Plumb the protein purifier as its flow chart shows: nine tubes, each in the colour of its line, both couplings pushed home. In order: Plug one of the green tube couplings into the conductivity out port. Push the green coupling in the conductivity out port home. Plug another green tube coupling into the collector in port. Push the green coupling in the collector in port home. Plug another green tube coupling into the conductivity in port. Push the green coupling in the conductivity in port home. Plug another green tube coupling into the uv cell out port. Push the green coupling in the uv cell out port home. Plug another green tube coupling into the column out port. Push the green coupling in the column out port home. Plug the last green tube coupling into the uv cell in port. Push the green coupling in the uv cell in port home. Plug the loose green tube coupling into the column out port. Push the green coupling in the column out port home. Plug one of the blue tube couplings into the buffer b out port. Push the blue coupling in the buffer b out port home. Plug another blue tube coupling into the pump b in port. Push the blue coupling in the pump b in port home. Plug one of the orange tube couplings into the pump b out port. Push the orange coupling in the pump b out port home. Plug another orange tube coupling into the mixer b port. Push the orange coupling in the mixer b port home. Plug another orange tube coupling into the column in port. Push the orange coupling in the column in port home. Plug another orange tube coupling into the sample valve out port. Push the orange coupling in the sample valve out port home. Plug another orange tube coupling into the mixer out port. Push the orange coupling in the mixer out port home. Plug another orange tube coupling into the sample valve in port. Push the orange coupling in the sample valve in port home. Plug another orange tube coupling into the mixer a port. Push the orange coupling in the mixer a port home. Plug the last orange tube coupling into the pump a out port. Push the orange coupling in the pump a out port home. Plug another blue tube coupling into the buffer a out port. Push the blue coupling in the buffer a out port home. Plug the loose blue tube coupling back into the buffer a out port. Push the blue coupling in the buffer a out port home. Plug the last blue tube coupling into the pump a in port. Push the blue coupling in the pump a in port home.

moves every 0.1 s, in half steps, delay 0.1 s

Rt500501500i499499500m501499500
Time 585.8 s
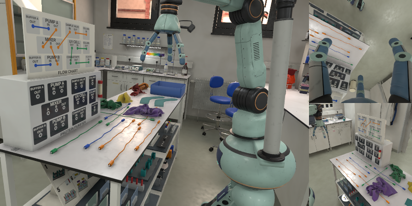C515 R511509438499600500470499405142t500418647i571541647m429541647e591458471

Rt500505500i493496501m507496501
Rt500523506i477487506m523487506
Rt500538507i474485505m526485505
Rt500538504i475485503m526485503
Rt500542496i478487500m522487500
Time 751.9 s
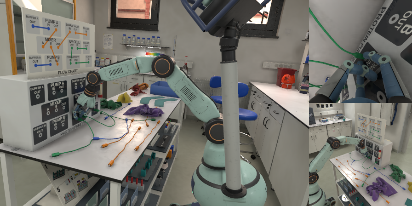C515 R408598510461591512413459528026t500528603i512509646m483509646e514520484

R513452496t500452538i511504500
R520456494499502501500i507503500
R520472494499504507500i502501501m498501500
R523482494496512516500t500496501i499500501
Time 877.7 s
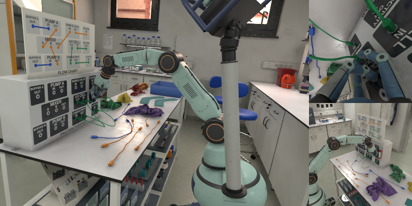C515 R418576547457587523414453519020t500529602i511494640m488494640e522516494

R493500501
R501500499
R509500497
R509500497
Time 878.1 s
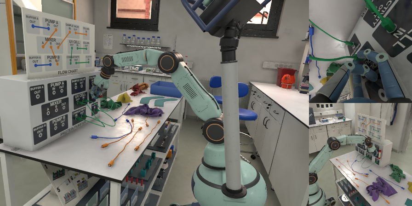C515 R418576547457587524414453519020t500529602i510495640m488496640e523515494

hold
hold
hold
Ri511507500m489506499
Ri510506498m490506498
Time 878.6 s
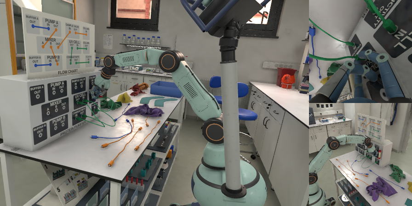C515 R419577547457587524414452519019t500529602i510497641m488498641e523515493

Ri510506498m490506498
Ri508507503m492507503
Ri501506506m500505506
Ri496504504m506503504
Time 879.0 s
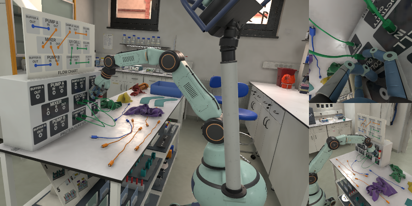C515 R419576547457587524414452519032t500529602i520504640m478505640e523514493

Ri495502504m506502504
Rm504501502
Rm502501502
hold
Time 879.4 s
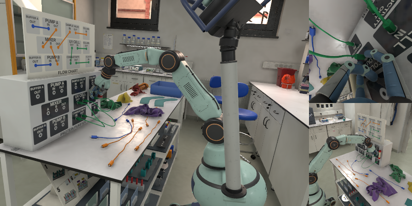C515 R419576547457587524414452519030t500529602i518509646m482509646e523514493

Ri499501500
hold
R500496500t500487521i499500500m501500500
R507474499t500452543i504502500m496503500
R513454496501500501500t500452538
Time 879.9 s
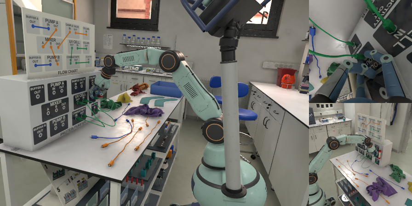C515 R420574547457587524414452519019t500513626i517510647m483510647e524514493

R514456494501504504500
R510468496501510510500t500486505i502501500
R509480497501520524500
R510486496501530535500
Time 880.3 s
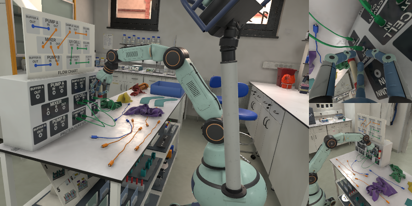C515 R422567546453584527419447523030t500478646i520512647m479512647e528510491

R513494493497532542500t500498501
R510502493494532548500
R507508496490528547500
R503512500488522542500
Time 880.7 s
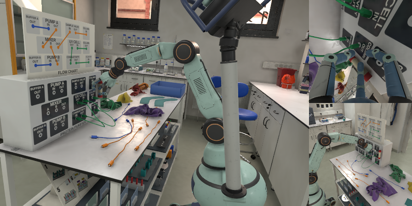C515 R423566545434564538451424543032t500476647i521512647m479512647e539501485

R501514504486518545500
R499518501478516552500
R499520501471514559500
R497522500466506559500
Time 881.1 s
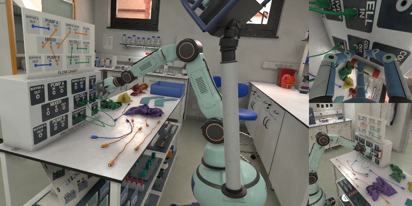C515 R423568546421546540482420557032t500476647i521512647m479512647e541501484

R497526500463500556500
R496532501466498542500
R496534504477498525500
R496530504489498511500
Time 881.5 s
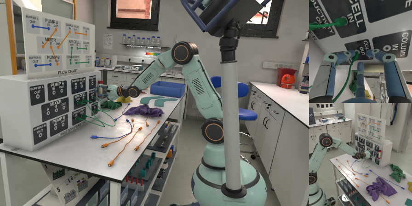C515 R422574546408525532509436576032t500476647i521512647m479512647e537504489

R499524504496500501500
R500514503
R499506501
hold
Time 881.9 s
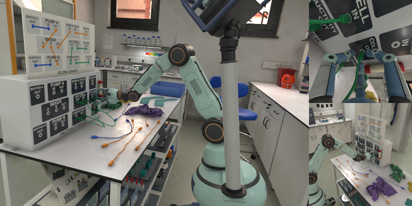C515 R421578546408524531510438578032t500476647i521512647m479512647e534506491

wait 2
R499500501t500505500i496498500m504497500
R497500503501498501500
Rt500506500i496498500m504497500
Rt500505500i496498500m505497500
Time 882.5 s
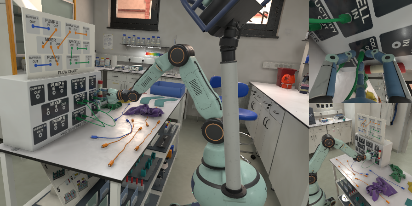C515 R421578547408523530510438578024t500480647i518510647m482510647e533507492

Rt500505500i496498500m505498500
Rt500505500i496497500m505498500
R497500500t500505500i496497500m505497500
Rt500506500i495497500m501499500
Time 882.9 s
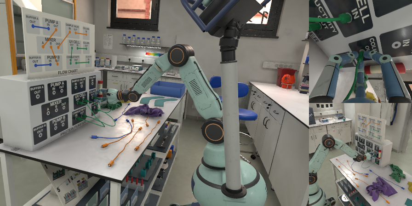C515 R421578547407523530510438578014t500486647i514508647m487508647e533507492

Rt500500499i495498500
Rt500508496i491495495m511494494
R497500500t500521487i476486481m528484480
R496500501t500529481i469482471m535480470
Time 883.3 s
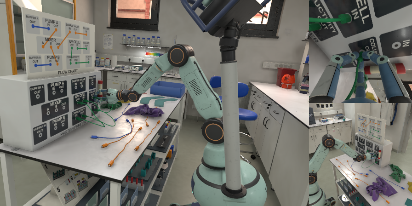C515 R421578547407523530510438578010t500488647i511506647m487507647e533507492

R494500503i469482473m534480471
R491502503t500528481i469482472m535480469
R486502503t500531477i466480467m538478464
R480502506t500534474i463478461m540476458
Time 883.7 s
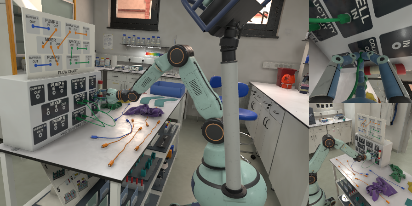C515 R420578547407523530510438578007t500490646i509505645m489507646e532508492

R477502506t500535472i462478459m541476455
R476504507i462478458
Rm541476456
hold
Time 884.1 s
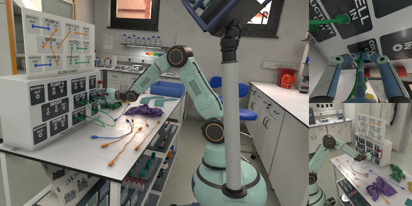C515 R419578547407523530510438578006t500490646i509505645m489506646e531508493

hold
R491502503
R499502501
R500502500
R503502500
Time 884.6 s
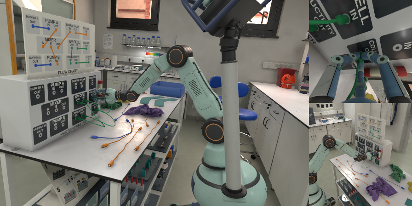C515 R419578547407523530510438578006t500490646i509505645m489506646e532508492

hold
R503500500t500531477i465480466m537478464
Rt500529479i467481469m536479467
Rt500532476i464479464m539477462
Rt500527482i469482473m533481472
Rt500510495i488493493m513492493
Rt500499500i501500500m499500500
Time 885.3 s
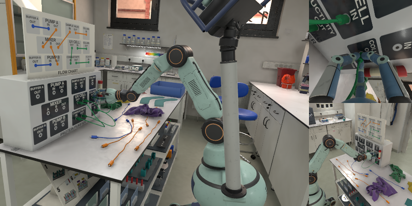C515 R419578547407523530510438578007t500490646i509506645m489507646e532508492

Rt500497500i502501500m498501500
Rt500496499i503502499m496502499
Rt500489500i509506500m491505500
Rt500489500i510506500m491505500
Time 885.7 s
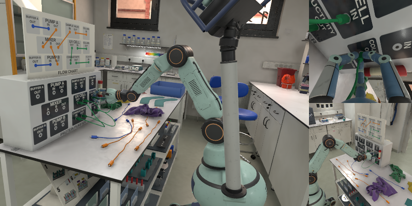C515 R419578547407523530510438578015t500485646i513507645m486508646e532508492

Rt500493500i507504501m495503500
Rt500498500
hold
R503496500
R516478496501502501500
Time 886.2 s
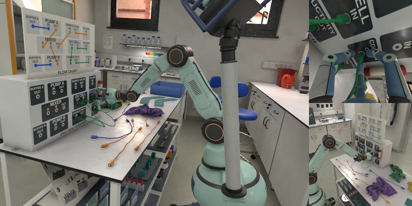C515 R419578547407523530510438578032t500476646i521512646m479512646e532508492

R534458489504504501500
R568454478514508494500
R595464471523514483500
R599480464526514475500
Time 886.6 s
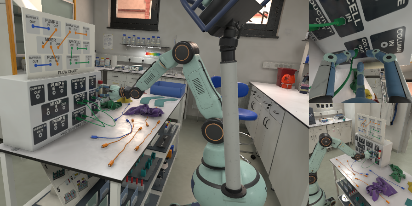C515 R427571545409522534512434574032t500476646i521512646m479512646e540502487

R592494460526512472500
R579504452524508468500
R567510445520502466500
R553514439517496466500
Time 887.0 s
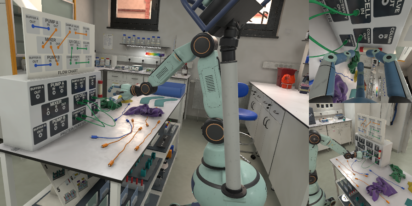C515 R447569537417531547503420560032t500476646i521512646m479512646e557494476

R540516435516490468500
R529518432511486469500
R523518432509482469500
R517520435507478470500
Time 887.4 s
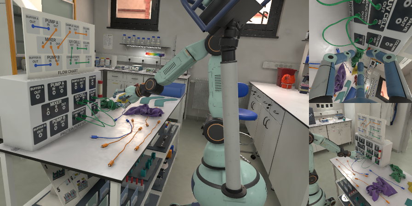C515 R457573523424545547480415549032t500476646i521512646m479512646e569491471

R515522435504476473500
R510522436504474476500
R509522435503470477500
R507526434502468479500
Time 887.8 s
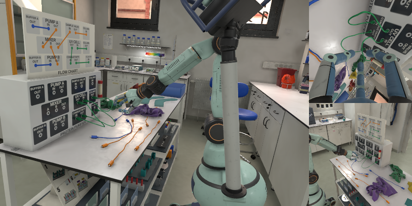C515 R461579506427559535454420538032t500476646i521512646m479512646e575490470

R507528434502466482500
R506532435500466483500
R506536435499466484500
R505542439500466486500
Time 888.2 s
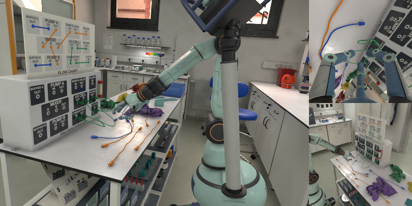C515 R462584493428567519438426525032t500476646i521512646m479512646e576490471

R503550441500466486500
R490560450499470487500
R478566463500474489500
R458558486501480496500e417516509
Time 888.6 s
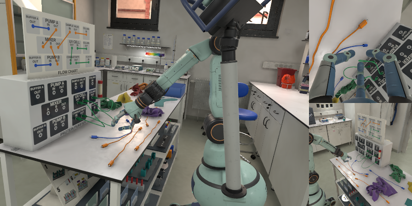C515 R462595480433574503426433509032t500476646i521512646m479512646e568491472

R441546505504486501500
R425534518506490506500
R432534519506494506500
R466506511
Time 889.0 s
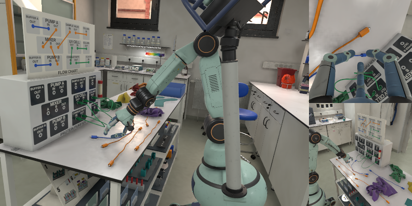C515 R451604479433574497426433499032t500476646i521512646m479512646e552495474

R493496504
hold
R499500501
hold
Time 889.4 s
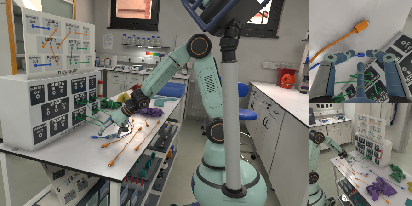C515 R447605480432573498427432498032t500476646i521512646m479512646e548496475

hold
Rt500515500i502501500m498501500
Rt500527491
Rt500533479
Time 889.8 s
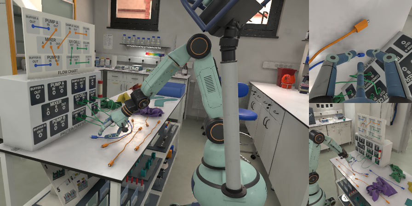C515 R446605480432573498427432498025t500490645i522513646m478513646e548496475

Rt500533469
Rt500525471
Rt500516479
Rt500506486
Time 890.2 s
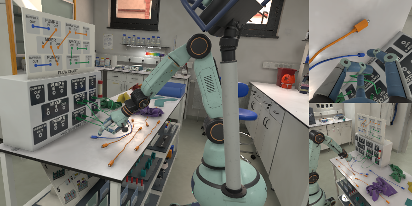C515 R446605480432573498427432498036t500525612i523513646m477513646e548496475

hold
Rt500500496
Rt500500498
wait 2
R500506508
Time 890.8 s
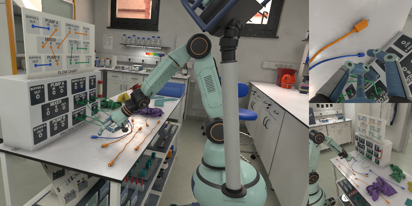C515 R446605480432573498427432498038t500528601i523513646m477513646e548496475

R500512517500498500500t500500501
R500520523
R496526524
R486528517
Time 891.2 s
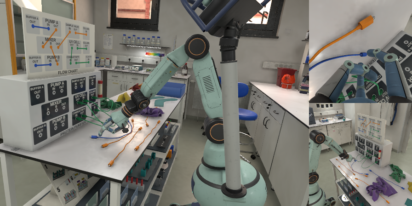C515 R446607483432573497427432497038t500528602i523513646m477513646e546497476

R473524507
R467516501
R469510500
R476504498
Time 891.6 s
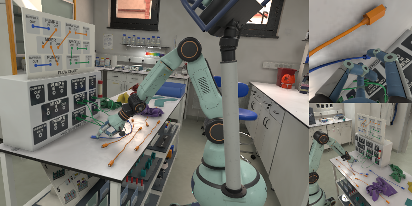C515 R441612485432573497427432497038t500528602i523513646m477513646e539500478

R482502498
R490502499
R497502500
hold
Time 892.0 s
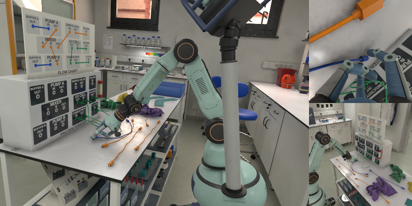C515 R437613485432573497427432497038t500528602i523513646m477513646e536502478

hold
Ri491495500m509495500
Ri482490494m518490494
Ri482489493m518489493
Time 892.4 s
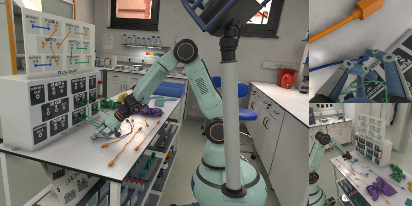C515 R437613485432573497427432497032t500528602i519511646m481511646e536502478

Ri481488489m519488489
Ri480489486m520488486
Ri480490486m520490486
Ri480493487
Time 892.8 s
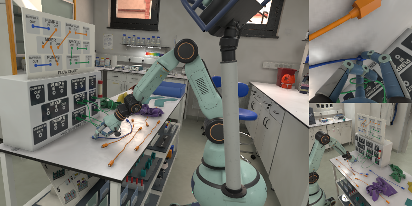C515 R437613485432573497427432497019t500528602i512503643m488503643e536502478

Rm519494488
hold
hold
R517488492499498501500
R530470479499496504500
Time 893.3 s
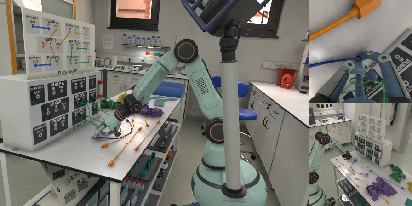C515 R438612485432573497427432497019t500528602i512502642m488502643e536502478

R534454452494492506500
R532450427490488504500
R525454411486484503500
R516460405482482501500
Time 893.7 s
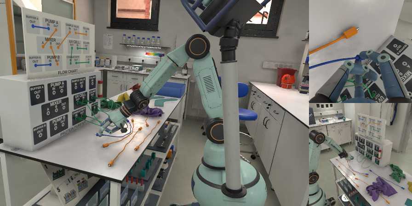C515 R444602473429570489430429496018t500528602i511500642m488500642e547497475

R509468401480482497500
R503472398482480493500
R501474398483480491500
R498478404484480490500
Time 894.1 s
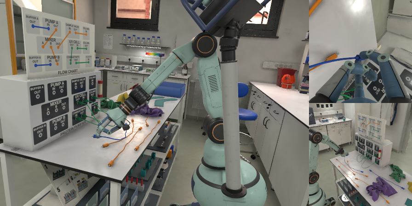C515 R447595451434569470429430495018t500528602i511500642m488500642e552495473

R495480407487482487500
R492482409492482486500
R489484412496484487500
R486486412499488487500
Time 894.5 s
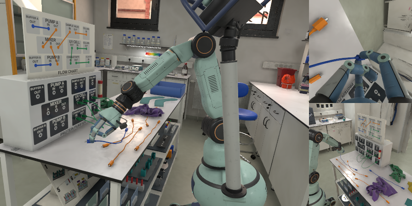C515 R446591430446572457423437490018t500528602i511500642m488500642e550495471

R479486414501490487500
R471488416506494489500
R454490433507502493500
R437490456510508496500
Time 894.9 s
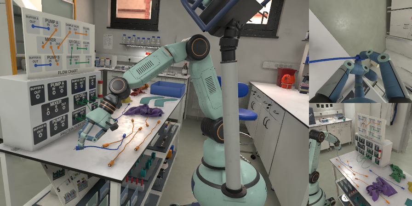C515 R441589412455578457419444484018t500528602i511500642m488500642e542498466

R428496495513518499500
R426504534516528502500
R430510560517536503500
R436514575520540503500
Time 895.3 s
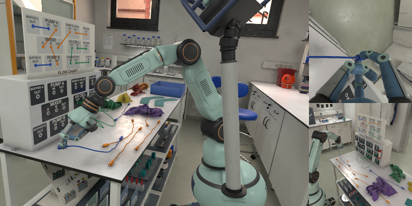C515 R426589414450582473416446491018t500528602i511500642m488500642e532504461

R442518583520540506500
R446520587518540507500
R446524590517538509500
R444526586517534511500
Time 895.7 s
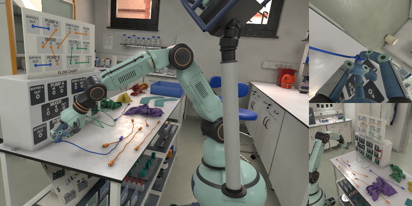C515 R413593432443582499418444509018t500528602i511500642m488500642e525509459

R442524575513528513500
R442522560508522511500
R449518542504516507500
R459514524500508506500
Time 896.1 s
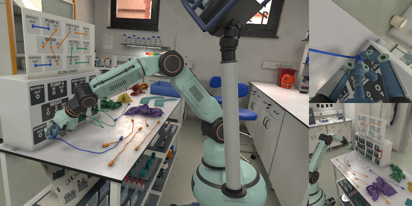C515 R400597448439578517425437519018t500528602i511500642m488500642e517516459

R477508511
hold
R501500501501500501500
hold
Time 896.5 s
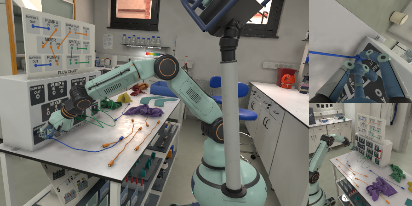C515 R396599450438576518426435521018t500528602i511500642m488500642e513520459

hold
R497498503499502493500
R494496503496502487500
R491498503493500484500
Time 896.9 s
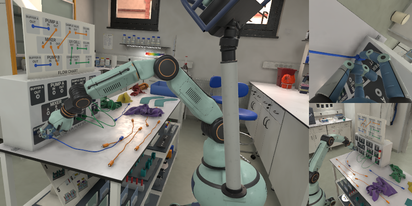C515 R396598450440578518425438522018t500528602i511500642m488500642e512520459

R493498501493500484500
R496498501496500490500
R496500501
R484500504
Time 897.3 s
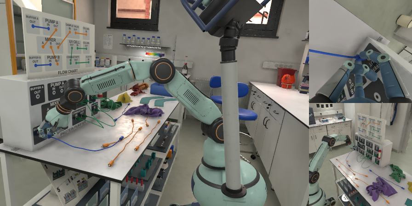C515 R395598450448584515420446524018t500528602i511500642m488500642e509523459

R472498508
R470498510
R476496507
R483498506
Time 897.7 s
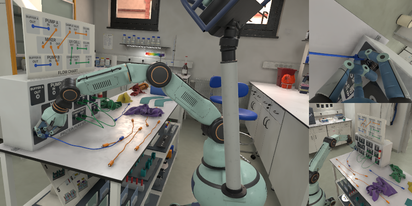C515 R390598451448584515419446524019t500528602i511495640m488496640e506528459

R486500506
R490500504
R494500503
R503500500
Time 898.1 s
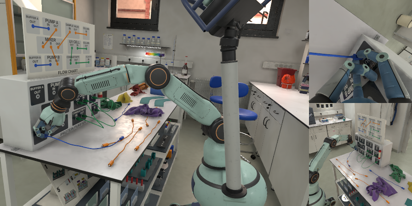C515 R389598452448584514419446524021t500528602i511493639m488493639e505529459

R509500497
R509498497
hold
hold
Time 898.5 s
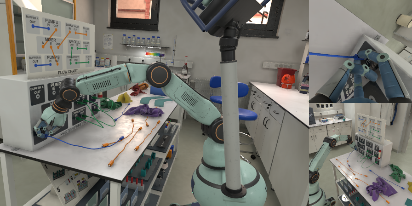C515 R390598452448584515420446524019t500528602i511496641m488497641e506528459

hold
Ri511507500m489507500
Ri510506498m490506498
Ri510505498m490506498
